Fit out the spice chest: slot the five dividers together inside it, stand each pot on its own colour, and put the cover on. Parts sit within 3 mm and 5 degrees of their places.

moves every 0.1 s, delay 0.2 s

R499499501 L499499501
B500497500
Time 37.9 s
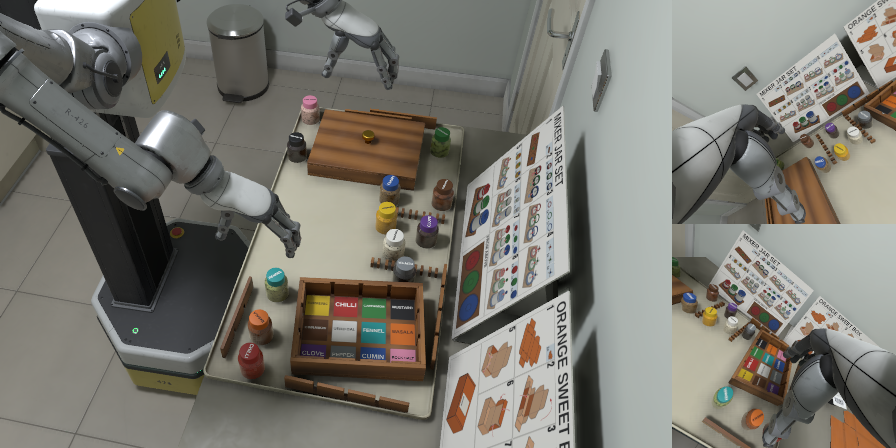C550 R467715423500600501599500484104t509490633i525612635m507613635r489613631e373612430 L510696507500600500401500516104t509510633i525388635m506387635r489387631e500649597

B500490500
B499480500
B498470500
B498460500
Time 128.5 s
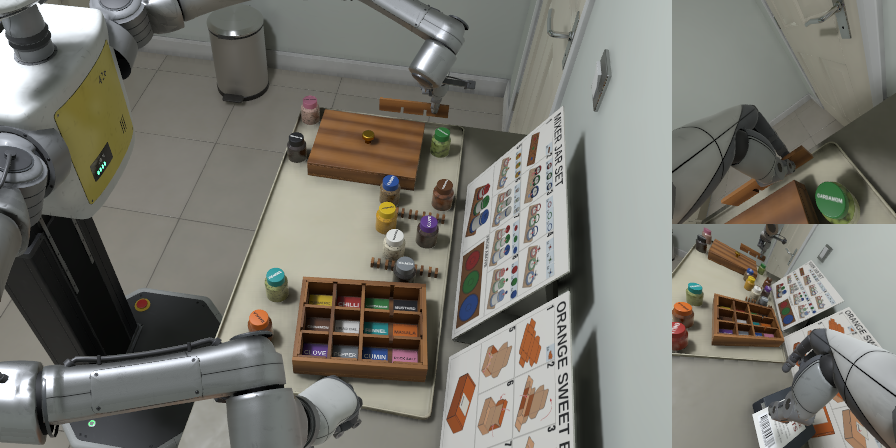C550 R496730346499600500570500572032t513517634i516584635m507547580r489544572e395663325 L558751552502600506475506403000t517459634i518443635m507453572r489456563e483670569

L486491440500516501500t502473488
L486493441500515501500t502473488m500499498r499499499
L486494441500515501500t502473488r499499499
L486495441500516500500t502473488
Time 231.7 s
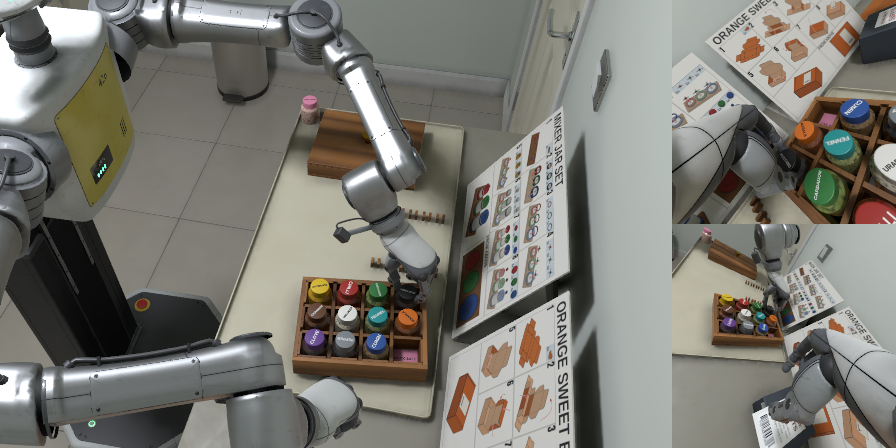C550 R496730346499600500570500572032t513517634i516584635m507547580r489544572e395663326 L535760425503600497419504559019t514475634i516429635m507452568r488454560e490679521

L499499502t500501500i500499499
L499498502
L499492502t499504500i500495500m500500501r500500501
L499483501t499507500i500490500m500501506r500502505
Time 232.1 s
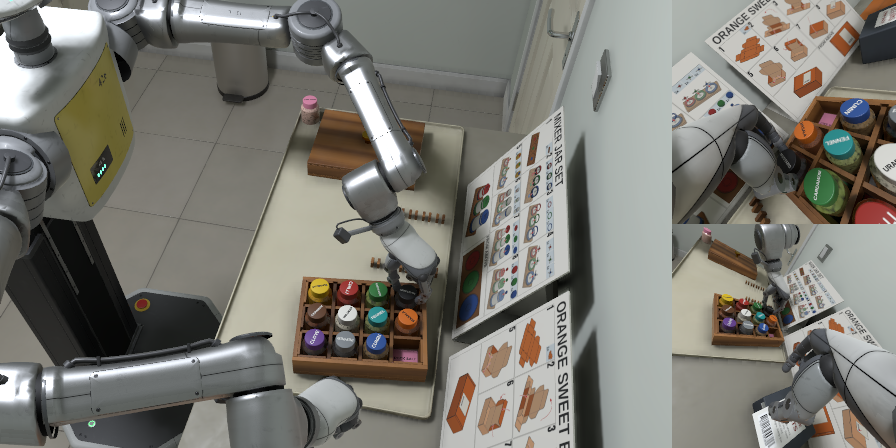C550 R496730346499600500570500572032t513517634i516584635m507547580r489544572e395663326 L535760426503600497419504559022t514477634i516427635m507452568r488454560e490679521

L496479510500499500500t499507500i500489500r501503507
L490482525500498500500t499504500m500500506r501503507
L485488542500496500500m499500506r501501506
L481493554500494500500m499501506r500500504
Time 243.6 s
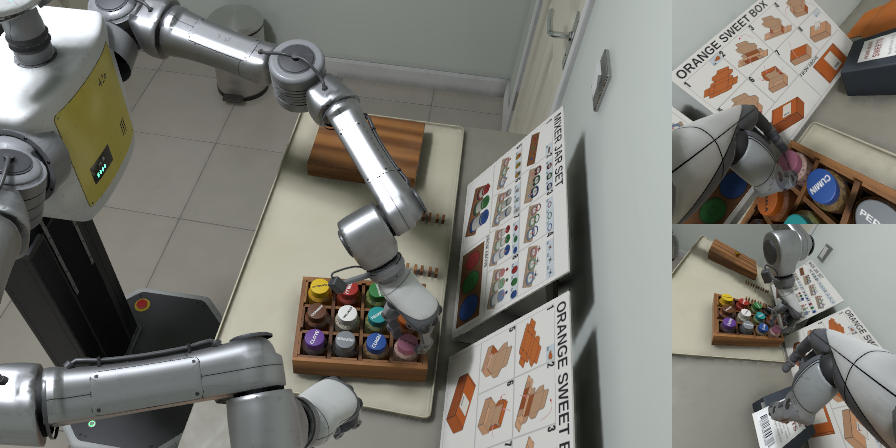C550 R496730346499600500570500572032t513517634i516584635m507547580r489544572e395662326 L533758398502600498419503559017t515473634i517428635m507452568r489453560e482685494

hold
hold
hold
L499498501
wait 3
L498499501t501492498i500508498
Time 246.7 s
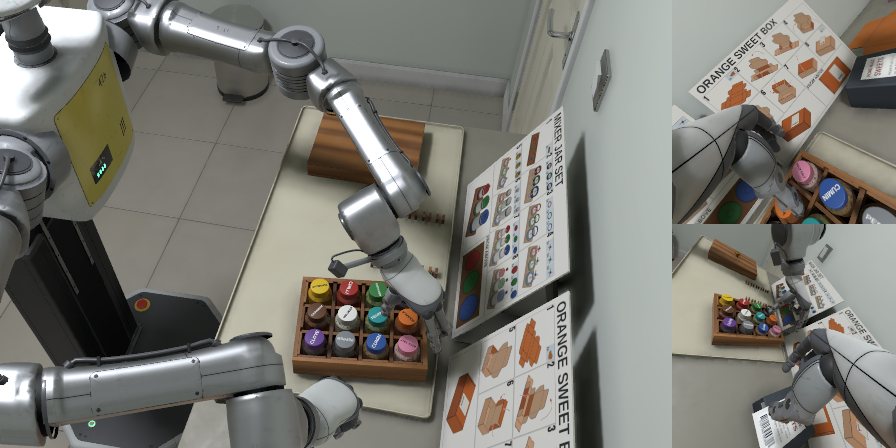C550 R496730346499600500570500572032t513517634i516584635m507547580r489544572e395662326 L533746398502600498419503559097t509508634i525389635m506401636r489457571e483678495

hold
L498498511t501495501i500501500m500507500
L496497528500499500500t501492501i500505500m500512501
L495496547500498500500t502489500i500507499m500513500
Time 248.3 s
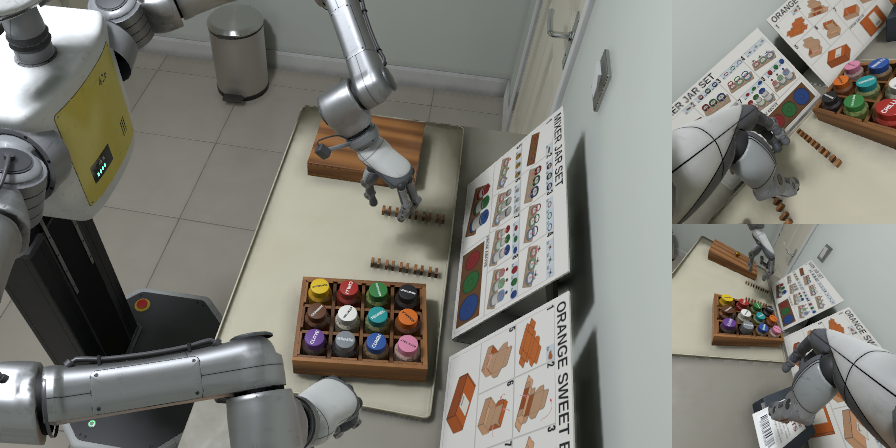C550 R496730346499600500570500572032t513517634i516584635m507547580r489544572e395663326 L525747476503600498412503547047t513481634i526416636m507418635r489457571e483663567

L493504567501497501500t500501500i500501500m500499500r500500501
L493504567501497501500r500500501
L493505567501496501500
L494505566500496501500
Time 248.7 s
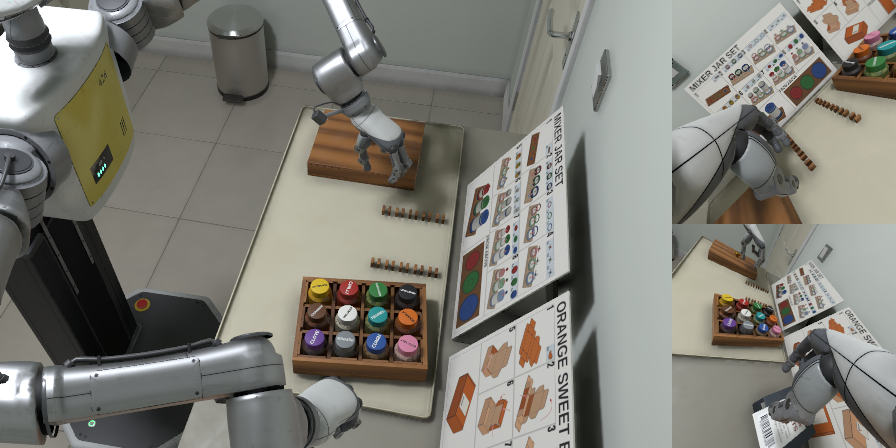C550 R496730346499600500570500572032t513517634i516584635m507547580r489544572e395663326 L523749503502600499409502542045t514480634i526418636m507419635r489457572e470661589

L494506566500497501500e464497537
L494507561500497500500e467497530
L494509551501497500500
L495508535
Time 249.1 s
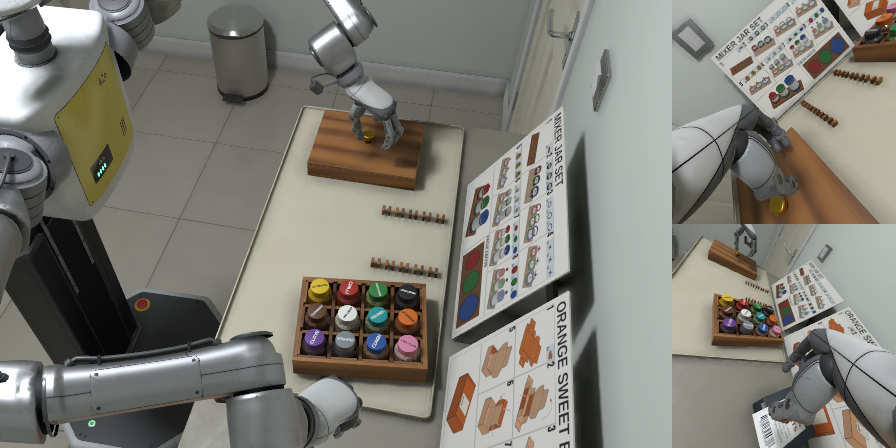C550 R496730346499600500570500572032t513517634i516584635m507547580r489544572e395663326 L521752530502600499407502538045t514480634i526418636m507418635r489457571e455660605

L498505517
L500502505
hold
hold
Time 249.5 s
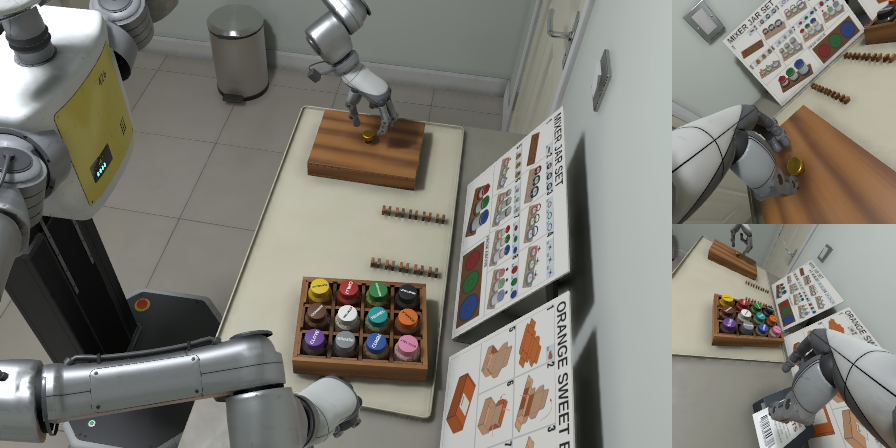C550 R496730346499600500570500572032t513517634i516584635m507547580r489544572e395663326 L520754539502600500407502537045t514480634i526418636m507418635r489457571e450660609

hold
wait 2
L499500499
hold
L499500499
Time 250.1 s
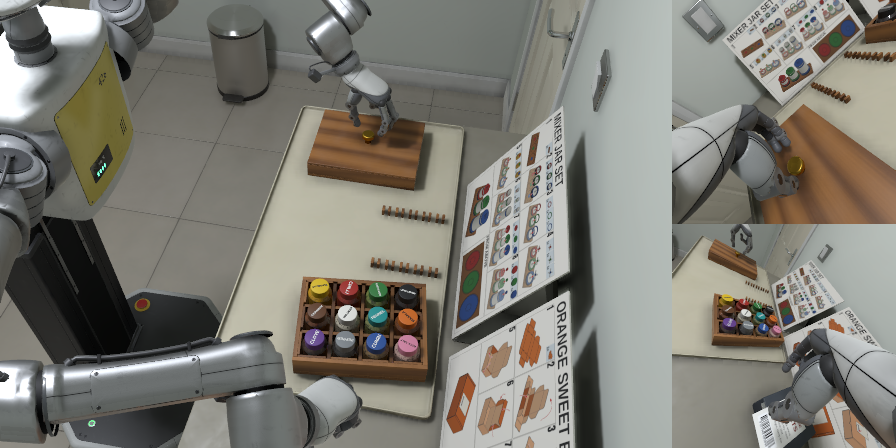C550 R496730346499600500570500572032t513517634i516584635m507547580r489544572e395663326 L520754539501600500407501536045t514480634i526418636m507418635r489457571e450660609

hold
hold
hold
L497514501t501496500i500504500m500503500
L495527502499499500500t500496500i500502500m500502500
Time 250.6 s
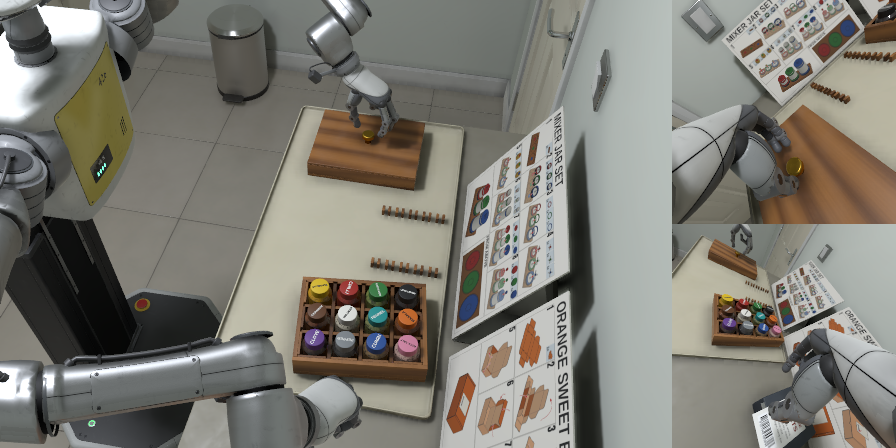C550 R496730346499600500570500572032t513517634i516584635m507547580r489544572e395663326 L520755539501600500407501536045t514480634i526418636m507418635r489457571e450661609

L496522502t501491499i500505499m500504499r500500498
L498508501t500499500i500502500m500502500r501500500
Lt500496500i500503500m500502500r500500499
Lt500503501i500499501m500500501r500500501
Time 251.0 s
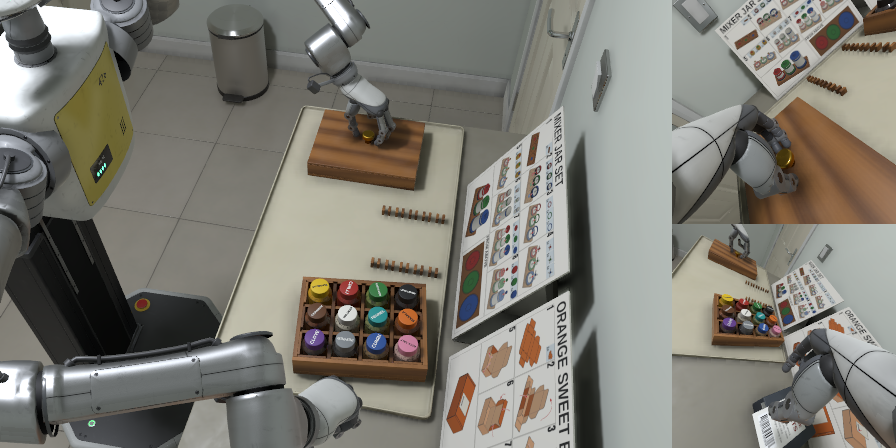C550 R496730346499600500570501572032t513517634i516584635m507547580r489544572e395663326 L519762539501600499407502536036t515474634i526422635m507422635r489457570e452664608

Lt500501500i500501500m500501500
Lt500498500i500504500m500504500
L499500501t501495500i500506500m500505500
Li500506500m500505500
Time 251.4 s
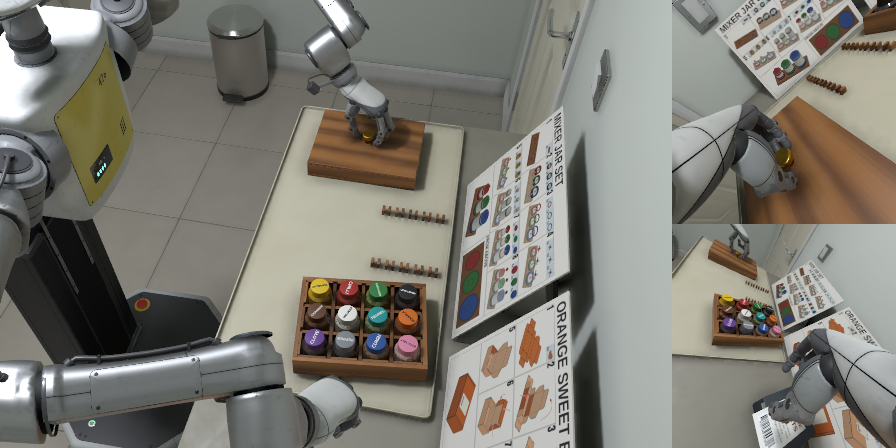C550 R496730346499600500570500572032t513517634i516584635m507547580r489544572e395663326 L519762539501600499407502536036t514475634i526423636m507423635r489457571e452664608

L499500500t501496500i500506500m500505500
Lt501496500i500506500m500505500
Li500506500m500505500
Lt501496500i500501500m500505500
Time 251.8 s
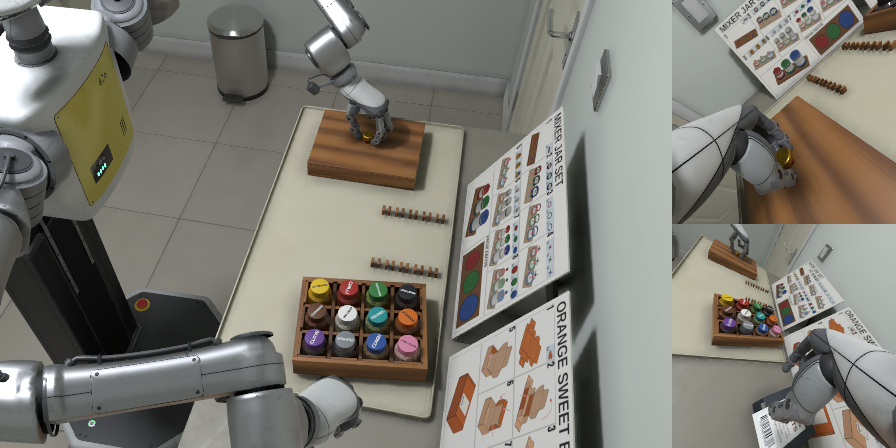C550 R496730346499600500570500572032t513517634i516584635m507547580r489544572e395663326 L519763539501600499407502536023t515470634i526431636m507430635r489457571e452665608

Lt501496500m500505500
Lt500501500m500505500
Lm500505500
Lm500505500
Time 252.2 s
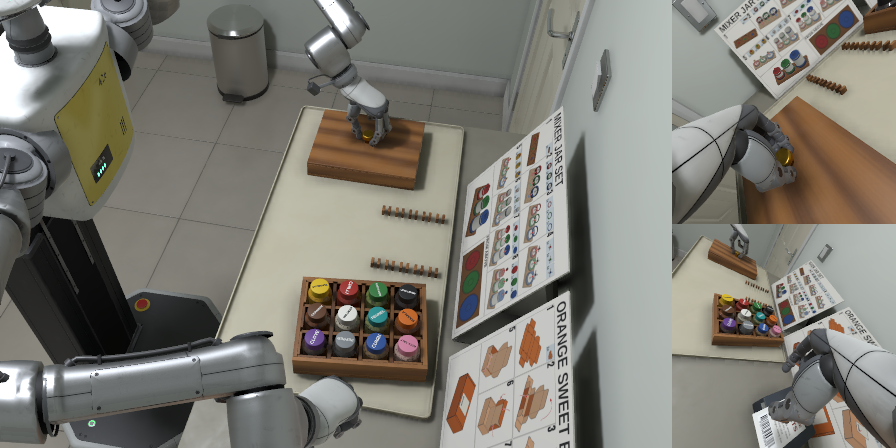C550 R496730346499600500570500572032t513517634i516584635m507547580r489544572e395663326 L519763539501600499407502536016t516467634i526432636m506436635r489457571e452665608

Lt500498499i500503499m500501499
Lt501491498i499506499m500503498r500500499
Lt501486497i499507498m500505497r500500497
L499497500t501488497
L499495500t501487497i499507498m500507497r500500497
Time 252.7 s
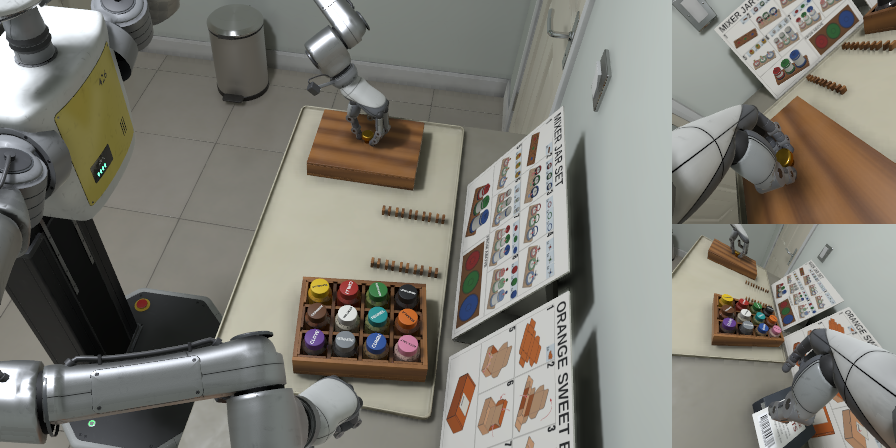C550 R496730346499600500570500572032t513517634i516584635m507547580r489544572e395663326 L519763539501600499407502536014t516467634i526434636m507438635r489457571e452665608

L499491500t501485496i498508498m499508496r500500497
L499486499t501485495i498508497r500500497
L498476491t501484495i498509497m499508496r500500497
L497467478t501482494i499510496m500509495r500499497
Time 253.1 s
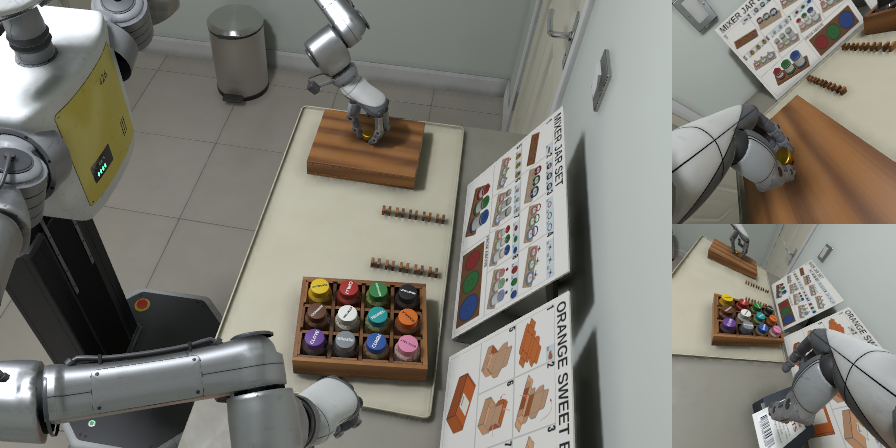C550 R496730346499600500570501572032t513517634i516584635m507547580r489544572e395663326 L519761539501600499407502536012t516465634i526435636m506439635r489457567e451663609

L496467458500499500500t501480493i498511496m500510495r500499497e519488481
L495472441500498500500t501480493r500499497e533491468
L495479432500498500500t501480493e540496460
L495483431500498500500t501480493r500499498e541498455
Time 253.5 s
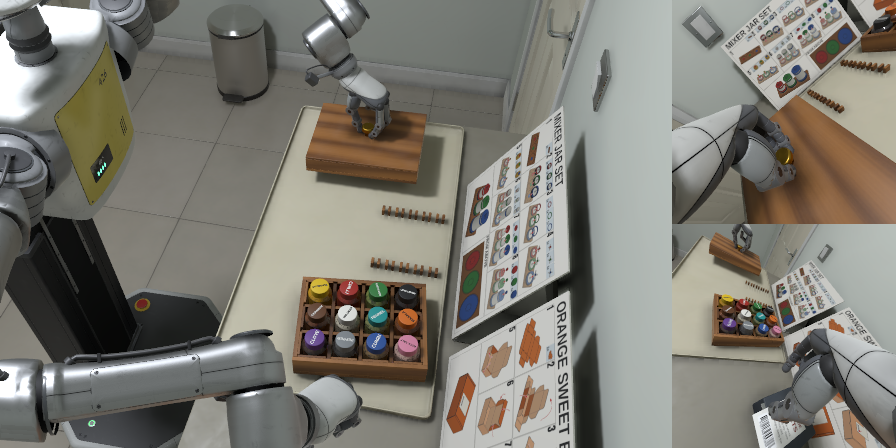C550 R496729346499600500570501572032t513517634i516584635m507547580r489544572e395663326 L518749527501600499406502535011t516465634i526436635m506439635r489456563e457659602

L494485432500498500500t501480493e541500448
L494486432500498500500t501480493r500498499e539500443
L494488431500498499500t500480493e535499441
L494490431499498499500t500480493e531500437
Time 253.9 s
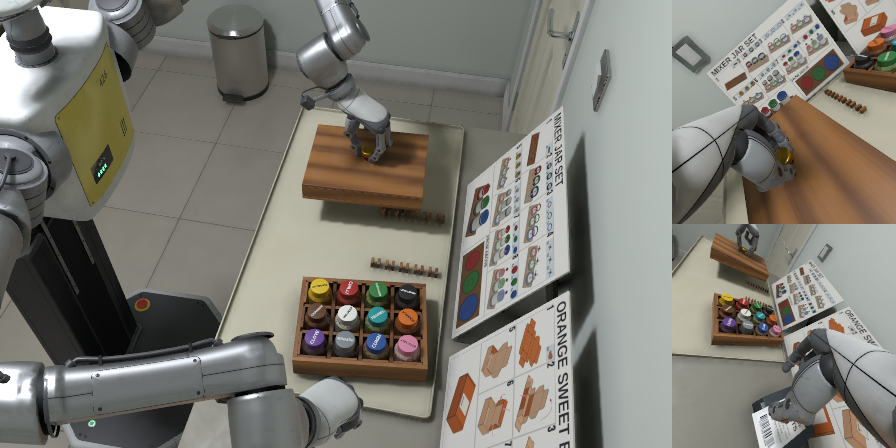C550 R496730346499600500570501572032t513517634i516584635m507547580r489544572e395663326 L516743498501600499405501531011t516464634i525435635m506439635r489454560e474658582

L494490431499498500500t500480493
L495491431499498500500t500480493
L494493432500498499500t500480493
L494494432500498499500t500480493
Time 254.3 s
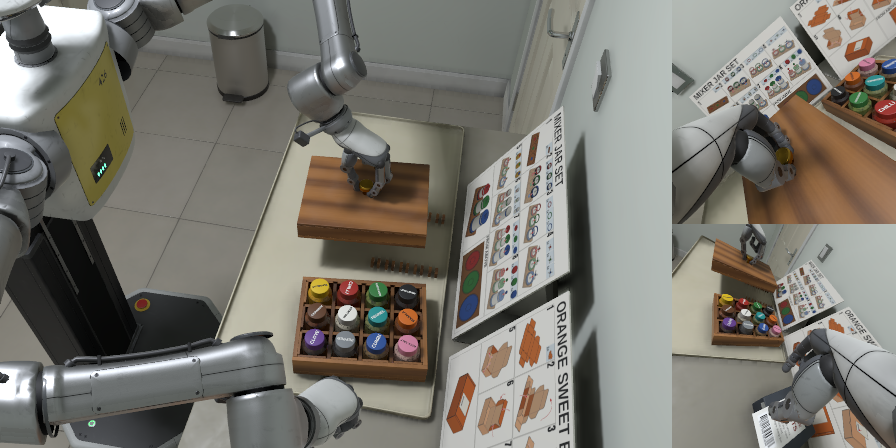C550 R496730346499600500570501572032t513517634i516584635m507547580r489544572e395663326 L515739469501600499404501528011t516464634i525435635m506439635r489453560e485658555

L494495432499498499500t500480493
L494498432499498500500t500480493
L495501432499498500500t500480493
L495506436t499480493
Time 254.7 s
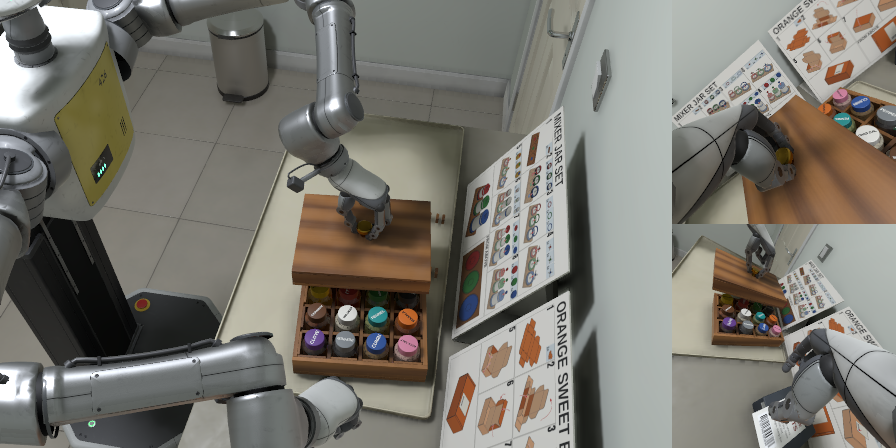C550 R496730346499600500570500572032t513517634i516584635m507547580r489544572e395663326 L513738439501600500403501525011t516464634i525435635m506439635r489453560e488661526

L496517452499499499500t499480493
L498525472t499480493
L500520490t499480493
L500509500t499480493
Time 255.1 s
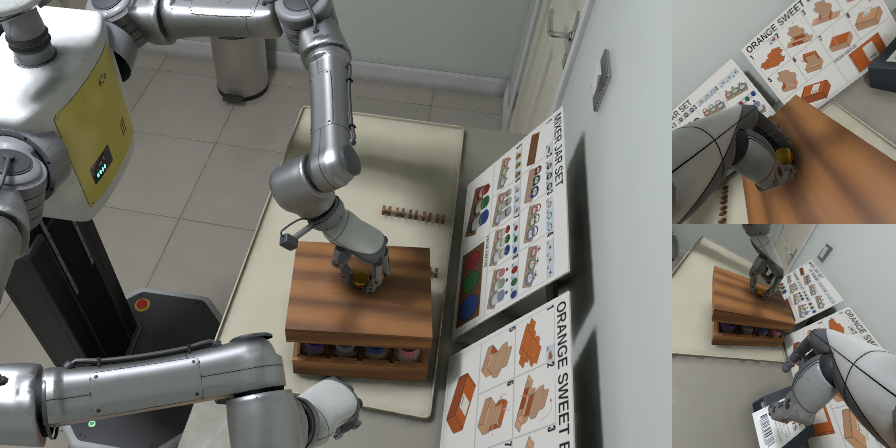C550 R496730345499600500570500572032t513517634i516584635m507547580r489544572e395662326 L511744415500600500403500523011t516464634i525435635m506439635r489453560e485668505

L500500503499500499500t499480493
Lt499480493
Lt499480493
Lt498480493
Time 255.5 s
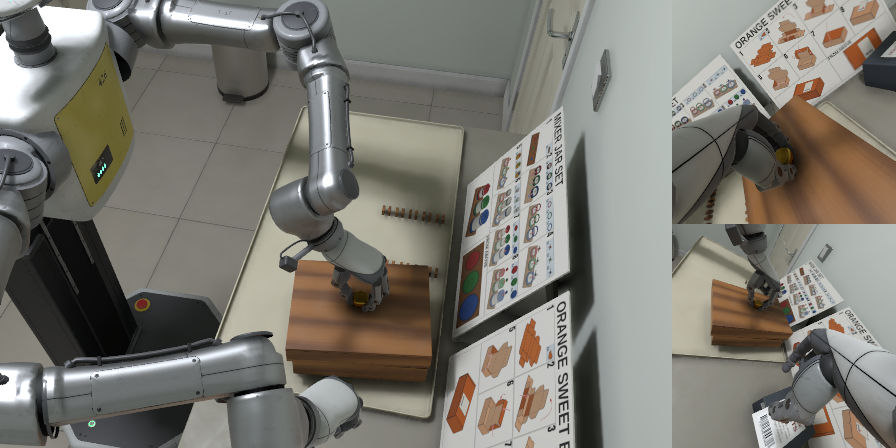C550 R496730346499600500570500572032t513517634i516584635m507547580r489544572e395662326 L511748413501600499403501523011t516464634i525435635m506439635r489453560e485669503

Lt498480493
Lt498480493
L500498503t498480493
L500498504t498480493
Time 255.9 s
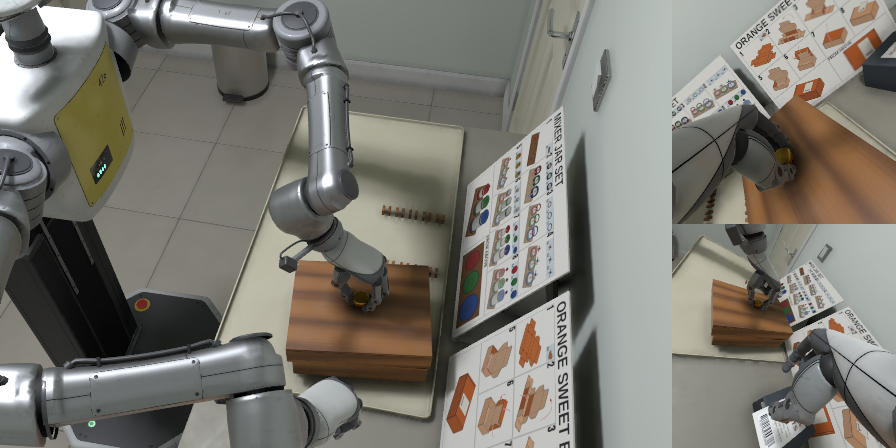C550 R496730346499600500570500572032t513517634i516584635m507547580r489544572e395662326 L511748413501600499403501523011t516464634i525435635m506439635r489453560e485669504

Lt498480493
Lt498480493i499510497m500509496
Lt498480493
Lt497480493
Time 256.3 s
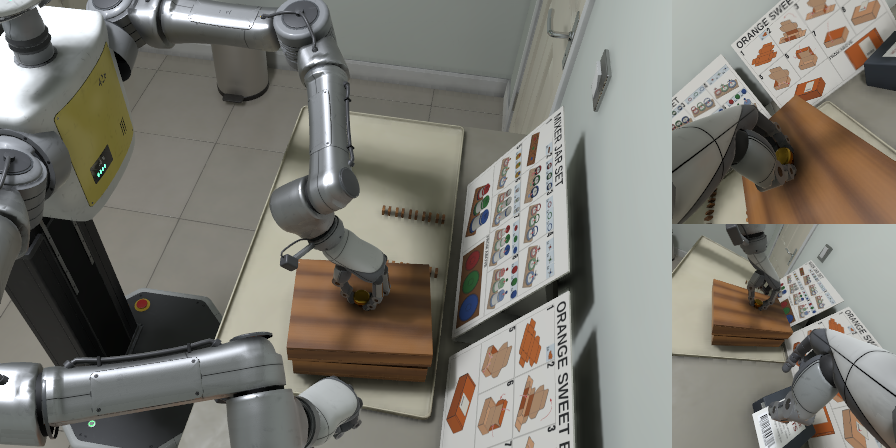C550 R496730346499600500570500572032t513517634i516584635m507547580r489544572e395662326 L511748414501600499403501523011t516464634i526435635m506439635r489453560e485669504

L499498501t497480493
L501500500501500501500t497480493
L502502500t497480493
L501502501501500500500t497480493
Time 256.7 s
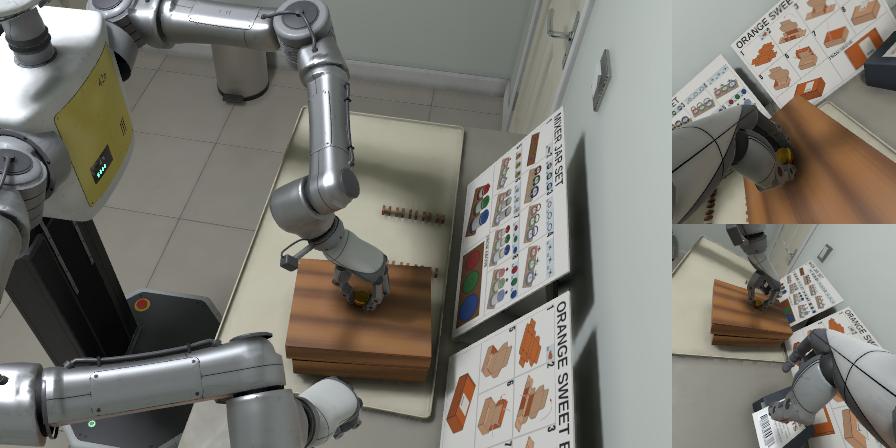C550 R496730346499600500570500572032t513517634i516584635m507547580r489544572e395662326 L512748414501600500403501523011t516464634i526436635m507439635r489453560e485670504

L499501502t497480493
L498501501t497480493
L498502501t497480493
L499502501t497480493
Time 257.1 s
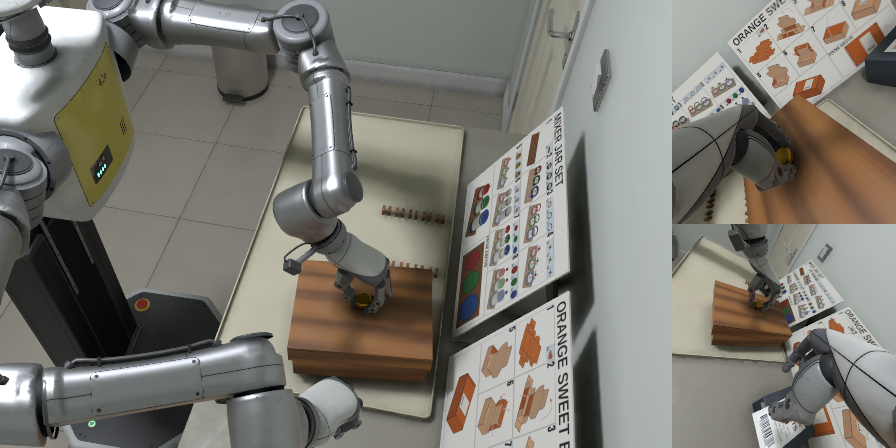C550 R496730346499600500570500572032t513517634i516584635m507547580r489544572e395662326 L512750414500600501403500523011t516464634i526436635m507439635r489453560e485671503

L499502502t497480493
L499503502t497480493
L499503501t497480493
L499500501500501500500t497481493
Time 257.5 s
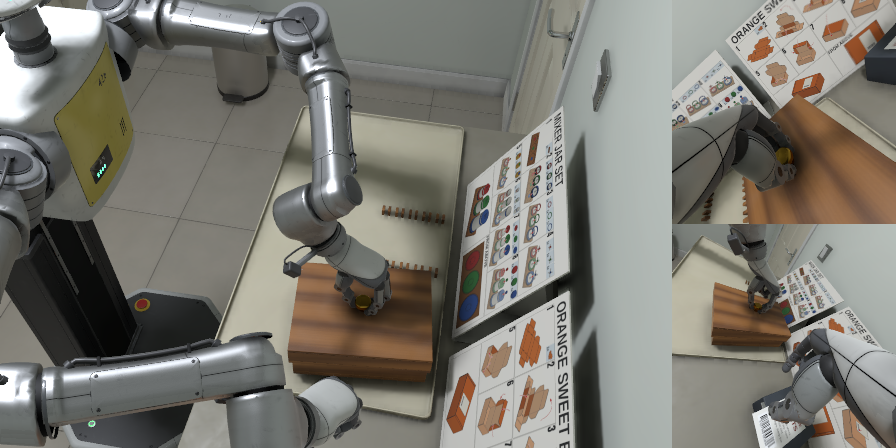C550 R496730346499600500570500572032t513517634i516584635m507547580r489544572e395662326 L512752414500600501403500523011t516464634i526435635m507439635r489453560e485672503

Lt497480493
Lt497481493
Lt497481493
L499500502t498489497i499506499m500505498
L499501502t500499500i500501500m500501500
Lt500501500i500499500m500499500
hold
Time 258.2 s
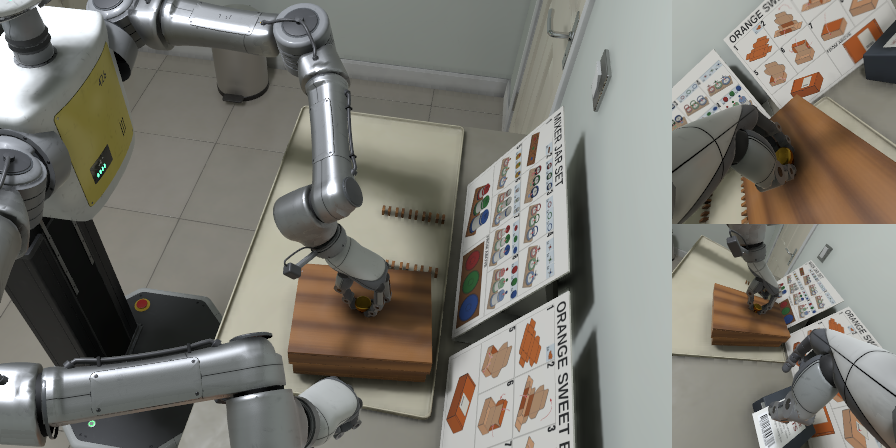C550 R496730346499600500570500572032t513517634i516584635m507547580r489544572e395662326 L512752414501600501403500524011t516465634i526436635m507439635r489453560e485672503

Lt500501500i500499500m500499500
Li500498500m500498500
Lt499505500i500494500m500494500
Lt498510500i500489500m500486500r500502505
L499501501t497516500i500485500m500481499r500503507
L499500501t497520500i499482500m500479499r500503507
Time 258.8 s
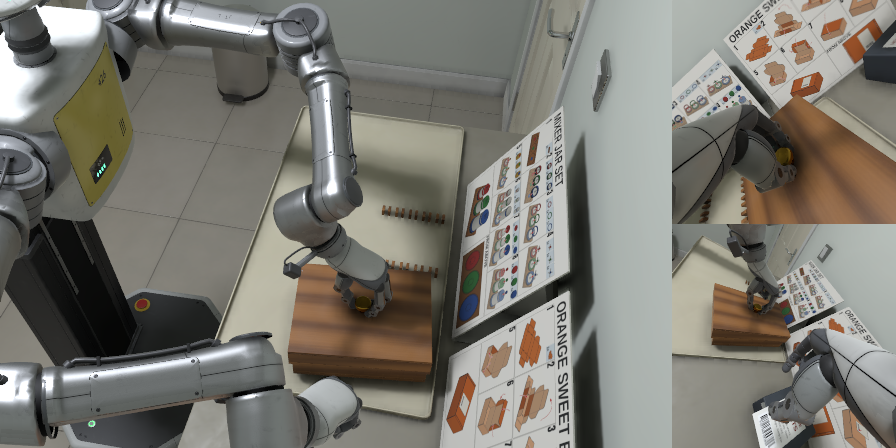C550 R496730346499600500570500572032t513517634i516584635m507547580r489544572e395663326 L512752414500600501403500524018t516467633i527432635m507434635r489453560e485672503

L498497501t497520500i498483500m500484499r500501506
L499493502t498515500i498487500m500496501
L499486502t500501500i499498500m500503501r500500503
L499479501t501492501i501506501m500505501
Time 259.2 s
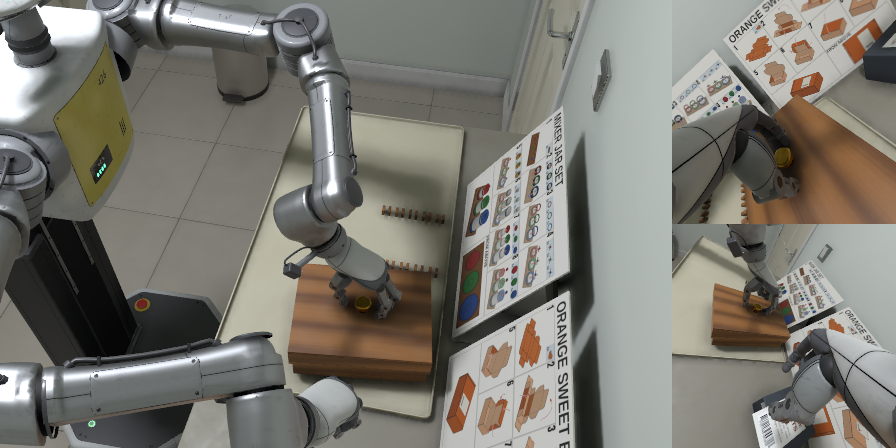C550 R496730346499600500570500572032t513517634i516584635m507547580r489544572e395663326 L512752414500600501403500524062t512489633i525411635m507411634r489457569e485672503

L497470503t502490501i501508501
L493460507
L484456515
L471462527
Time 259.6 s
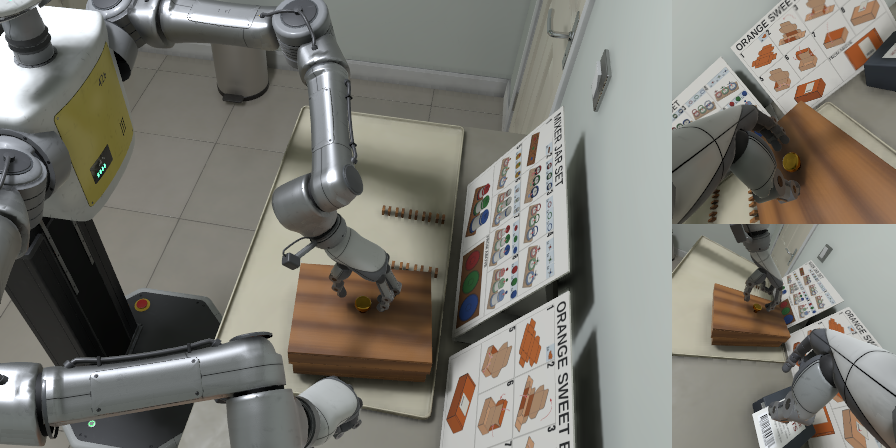C550 R496730346499600500570500572032t513517634i516584635m507547580r489544572e395662326 L512742414500600500403500524052t513484634i526415636m507416635r489457571e485664505

L464470534
L466477533
L475485524
L487493512
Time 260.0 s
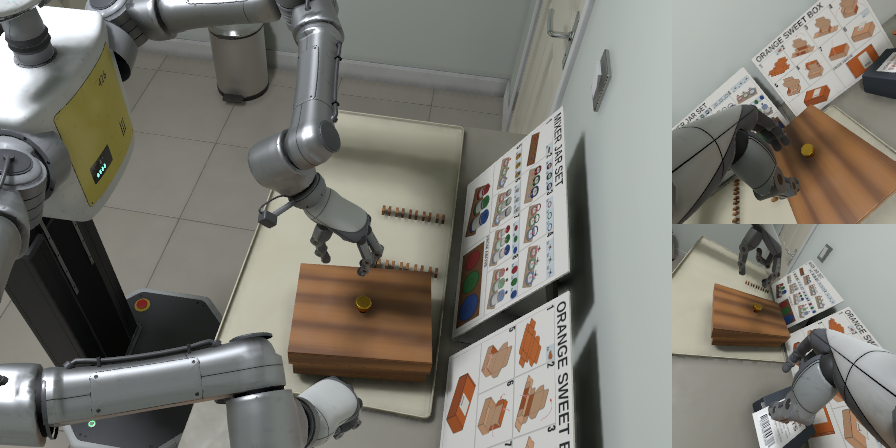C550 R496730346499600500570500572032t513517634i516584635m507547580r489544572e395663326 L500727425501600500403501524050t513482634i525416636m507416635r489457571e485652516

hold
hold
hold
hold
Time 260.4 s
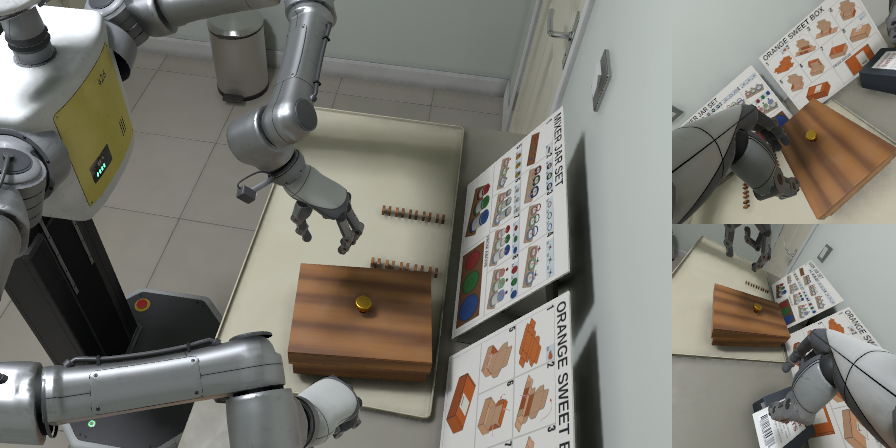C550 R496730346499600500570500572032t513517634i516584635m507547580r489544572e395663326 L496725429501600500403501524050t513482634i525416636m507416635r489457571e485651518

hold
L498499501
hold
hold
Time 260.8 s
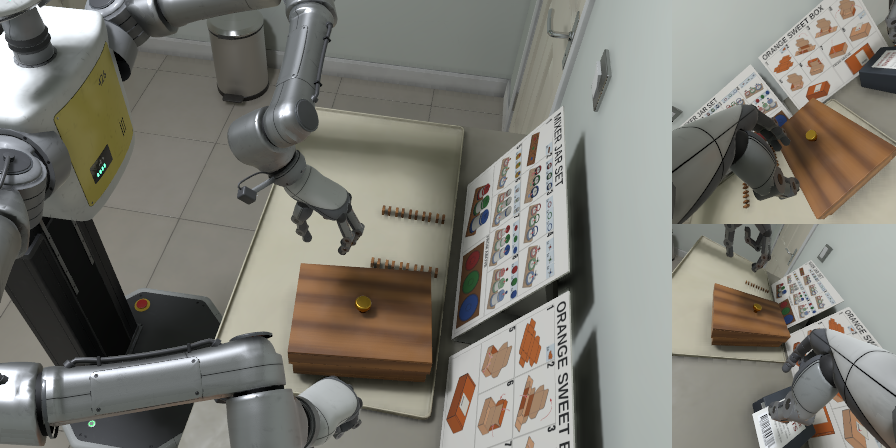C550 R496730346499600500570500572032t513517634i516584635m507547580r489544572e395663326 L496725429500600501403500524050t513482634i525416636m507416635r489457571e485651518

hold
hold
hold
hold
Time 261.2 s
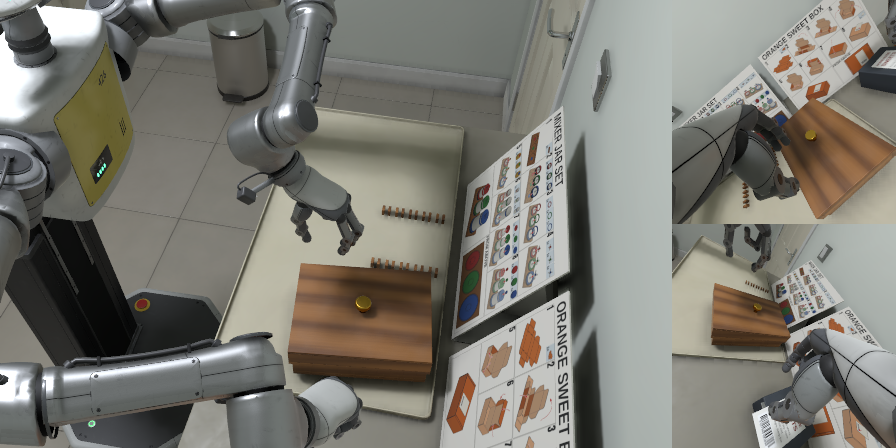C550 R496730346499600500570500572032t513517634i516584635m507547580r489544572e395663326 L495725429500600501403500524050t513482634i525416636m507416635r489457571e485651518

hold
hold
hold
hold
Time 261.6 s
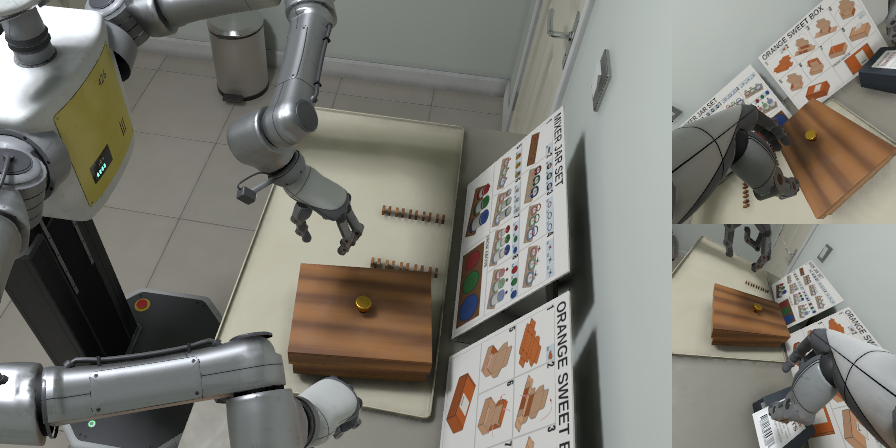C550 R496730346499600500570500572032t513517634i516584635m507547580r489544572e395663326 L495725429500600501403500524050t513482634i525416636m507416635r489457571e485651518

hold
hold
hold
hold
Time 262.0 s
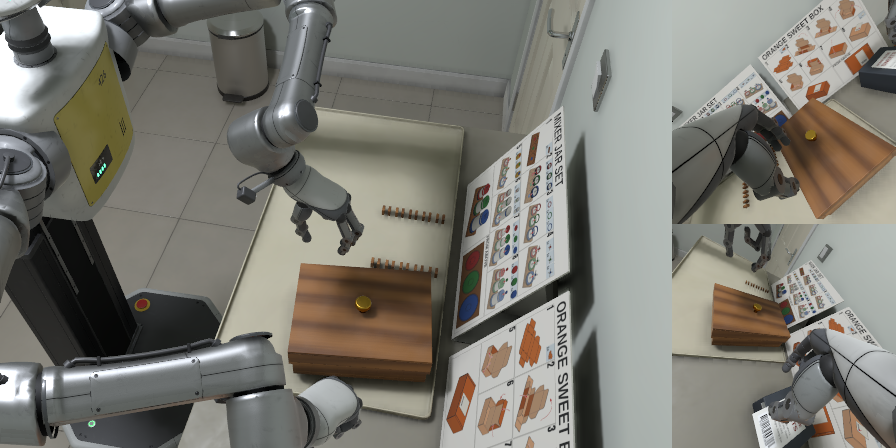C550 R496730346499600500570500572032t513517634i516584635m507547580r489544572e395663326 L495725429500600501403500524050t513482634i525416636m507416635r489457571e485651518

done
